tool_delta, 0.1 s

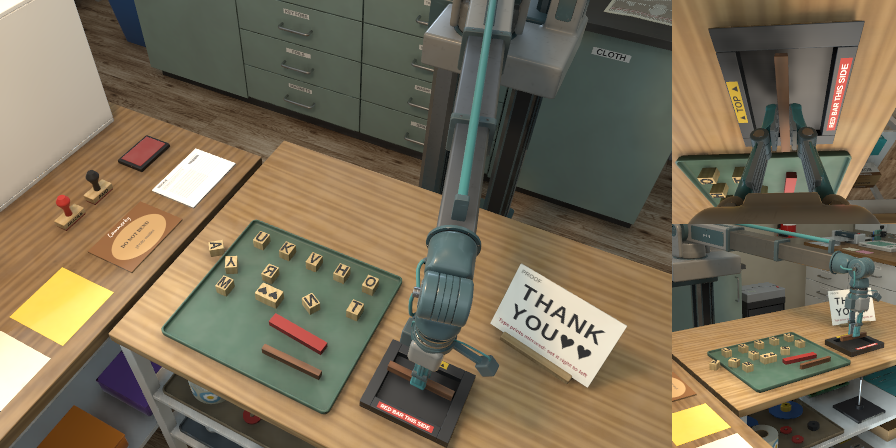R 143 943 522, -5 100 2, -47 0 -88, 11. Camera 997, 0 73 68, 100 0 0

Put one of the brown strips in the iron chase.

R499497500501500500496
